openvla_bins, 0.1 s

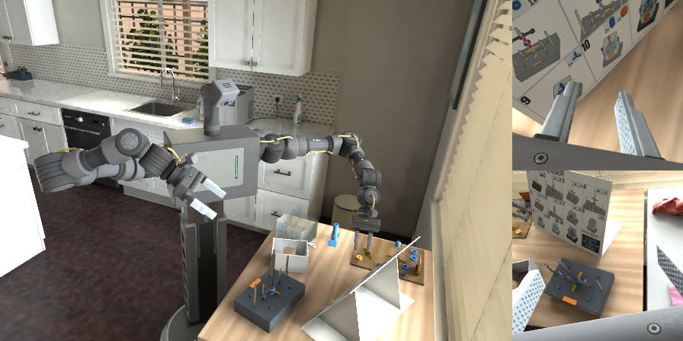R -114 95 1036, 79 60 16, -13 41 -90, 110. L 420 308 1431, -19 96 -22, -96 -14 22, 36. Base. Camera 1016, 4 -91 -42

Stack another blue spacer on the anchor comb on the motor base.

128 128 128 128 128 128 255 145 129 137 127 120 124 84 128 128 128
